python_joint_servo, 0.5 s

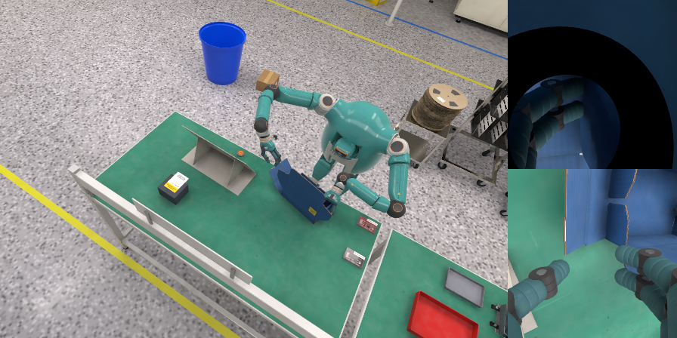R joints 88 80 -63 91 122 -80 -61, 501 -248 173, -2 47 -88, -3 88 47, 40, tips 0 -29 145, 12 28 147, -12 28 147. L joints 69 48 -72 127 13 -98 -3, 496 128 28, 77 10 -63, -3 99 13, 4, tips 0 8 145, 12 -14 146, -12 -13 145. Torso joints 457. Base. Camera 1404 208 1464, -50 -31 -81, -64 76 10
right.servo_j([1.542, 1.388, -1.105, 1.597, 2.122, -1.391, -1.056])
right.gripper.move(0.040)
right.move_thumb(0.000, -0.029, 0.145)
right.move_index(0.012, 0.028, 0.147)
right.move_middle(-0.012, 0.028, 0.147)
left.servo_j([1.200, 0.836, -1.251, 2.225, 0.233, -1.706, -0.057])
left.gripper.move(0.004)
left.move_thumb(0.000, 0.008, 0.145)
left.move_index(0.012, -0.014, 0.146)
left.move_middle(-0.012, -0.013, 0.145)
torso.move(0.457)
base.move(0.000, 0.000, 0.000)

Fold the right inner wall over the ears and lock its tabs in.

right.servo_j([1.546, 1.378, -1.105, 1.578, 2.120, -1.402, -1.066])
right.move_thumb(0.000, -0.030, 0.145)
right.move_index(0.012, 0.027, 0.147)
left.servo_j([1.187, 0.819, -1.270, 2.207, 0.200, -1.711, -0.044])
left.gripper.move(0.000)
left.move_thumb(0.000, -0.009, 0.135)
left.move_index(0.012, -0.003, 0.141)
left.move_middle(-0.012, -0.002, 0.141)
